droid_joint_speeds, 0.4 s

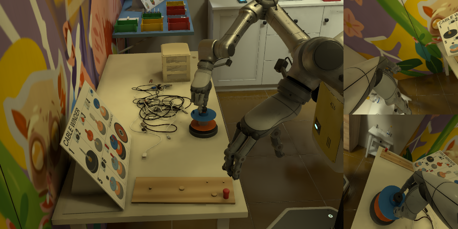R joints 123 86 -121 130 119 -32 -16, 525 -235 110, 0 0 -100, 44 90 0, 26, tips 14 22 134, 16 79 136, 7 47 80, -11 43 72. L joints 110 103 -67 99 -90 100 -137, 476 452 367, 1 0 -100, -91 -42 0, 104, tips 9 10 133, 25 -112 135, 6 -113 135, -11 -113 131. Torso joints 479. Base. Camera 636 1067 838, 1 -86 -50, -100 1 -3

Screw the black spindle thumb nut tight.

[0.00, -0.02, 0.00, 0.00, -0.01, 0.01, 0.03, 0.77, 0.000, 0.005, 0.000, 0.000, -0.007, 0.000, 0.000, 0.000, 0.000, 0.000, 0.000, 0.000, 0.00, 0.00, 0.00, 0.00, 0.00, 0.00, 0.00, 0.00, 0.000, 0.000, 0.000, 0.000, 0.000, 0.000, 0.000, 0.000, 0.000, 0.000, 0.000, 0.000, 0.000, 0.000, 0.000, 0.000]
